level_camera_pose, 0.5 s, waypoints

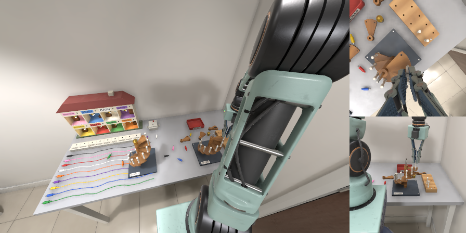R 288 509 423, 0 100 0, 97 0 -26, 8. Base. Camera 730, 0 67 74, 100 0 0
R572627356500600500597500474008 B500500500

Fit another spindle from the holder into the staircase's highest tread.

R572630356500600500597500475000
